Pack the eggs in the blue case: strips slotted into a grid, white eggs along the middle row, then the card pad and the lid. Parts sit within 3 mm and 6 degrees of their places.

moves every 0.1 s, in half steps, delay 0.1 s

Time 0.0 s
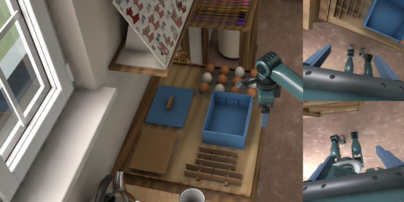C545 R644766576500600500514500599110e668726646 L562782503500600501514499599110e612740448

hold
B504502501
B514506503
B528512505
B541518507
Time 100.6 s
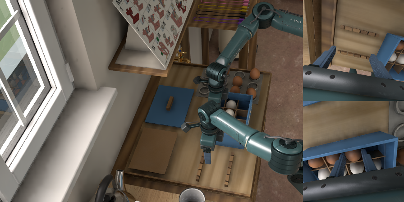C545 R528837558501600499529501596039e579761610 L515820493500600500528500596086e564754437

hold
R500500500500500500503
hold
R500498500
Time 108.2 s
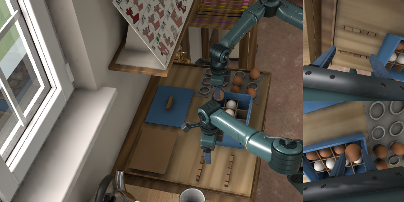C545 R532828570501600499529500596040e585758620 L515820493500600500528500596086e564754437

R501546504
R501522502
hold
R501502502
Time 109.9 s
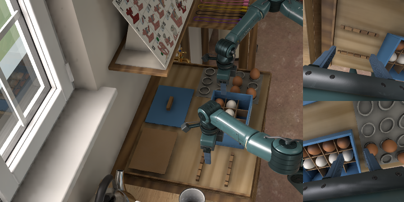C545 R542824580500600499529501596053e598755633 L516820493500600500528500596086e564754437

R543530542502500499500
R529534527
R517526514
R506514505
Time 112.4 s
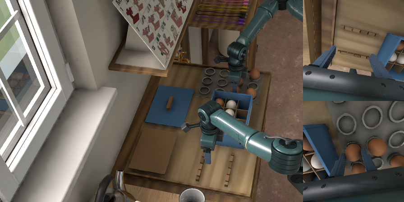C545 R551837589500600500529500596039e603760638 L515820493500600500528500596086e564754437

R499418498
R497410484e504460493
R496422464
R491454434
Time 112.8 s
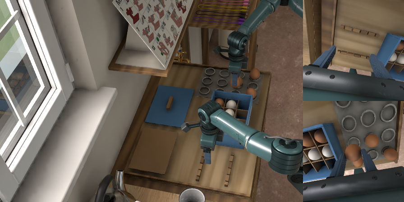C545 R551821586500600500529500596039e604752637 L516820493500600500528500596086e564754437

R491488411
R491502396
R491504398498500501500e442486436
R491502396e445484431
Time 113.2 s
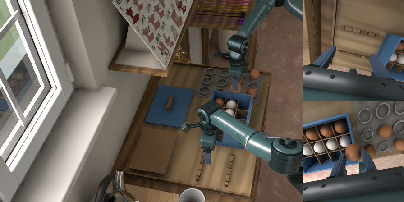C545 R549817567500600501529499596039e592749625 L515820493500600500528500596086e564754437

R490502399e448490428
R491502396e448496421
R491504398e454498420
R491502403e460498420
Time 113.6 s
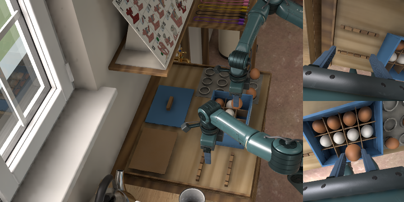C545 R547818546501600500529500596039e581748608 L515820493500600500528500596086e564754437

R490502409498500499500
R493502431
R495502456
R498500480
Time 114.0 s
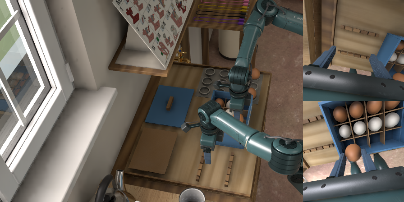C545 R546819529502600499529500596039e576749596 L515820493500600500528500596086e564754437

hold
hold
hold
R501516502
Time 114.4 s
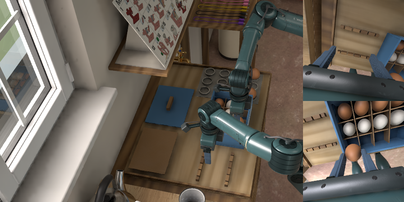C545 R546819527501600499529501596039e576749595 L515820493500600500528500596086e564754437

R500536500
R502564499
R503578497501500502500
R503568495
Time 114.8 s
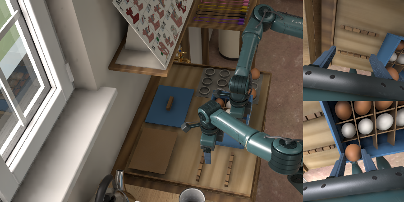C545 R546830527501600499529501596039e574754594 L515820493500600500528500596086e564754437

R501546496e492518488
R499522498
hold
hold
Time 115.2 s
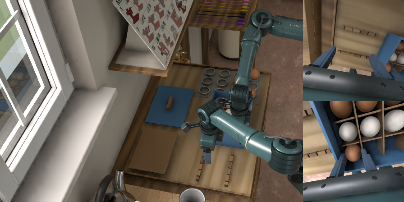C545 R546837526500600499529501596039e573757593 L515820493500600500528500596086e564754437

hold
R500498500500500500503
hold
R500492500
R500482500
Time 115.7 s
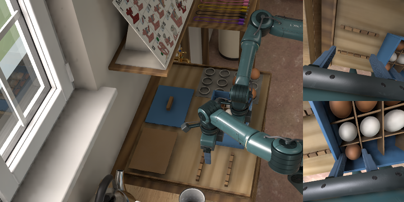C545 R546836526501600499529501596042e573757593 L515820493500600500528500596086e564754437

R501460502
R502436506
R504438530
R509468566
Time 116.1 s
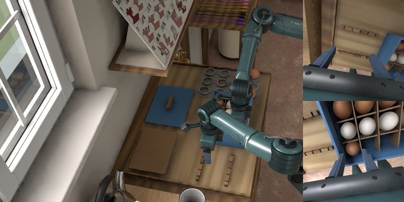C545 R546827527500600499529501596042e575751597 L515820493500600500528500596086e564754437

R511492597501500498511
R514500606e541494586
R514500606500500500500e549492584
R513500602
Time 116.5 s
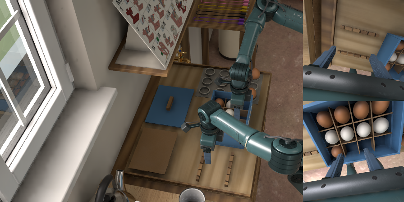C545 R549824547501600499529500596053e584750614 L515821493500600500528500596086e564754437

R513500602
R513502604502500499500
R513500604
R513500602
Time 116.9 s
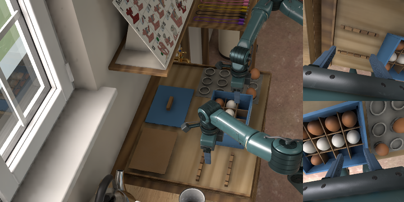C545 R551824569500600499529501596053e596752631 L515820493500600500528500596086e564754437

R513500604
R513502604e569512551
R512508599
R510520587
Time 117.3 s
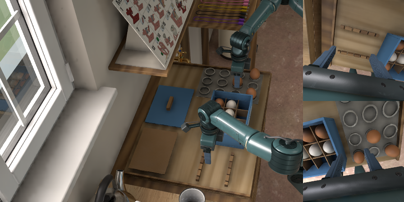C545 R553824589500600499529501596053e608755640 L515820493500600500528500596086e564754437

R509532566
R503534541
R501524518
R499510504
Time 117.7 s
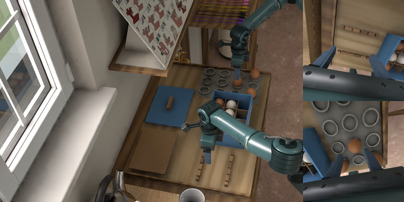C545 R555831604500600500529500596053e616760645 L516820493500600500528500596086e564754437

hold
hold
hold
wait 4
R502516499
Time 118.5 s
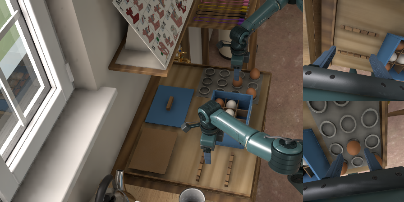C545 R555831604500600500529500596053e616760645 L515820493500600500528500596086e564754437

R502534499
R502540499
R500534500
R500520500
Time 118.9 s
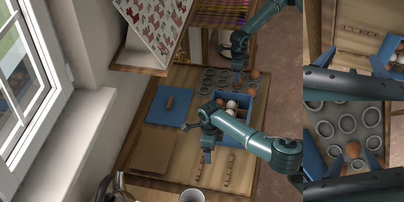C545 R555838604500600500529500596053e615762645 L515820493500600500528500596086e564754437

hold
hold
R501500502500500500484
hold
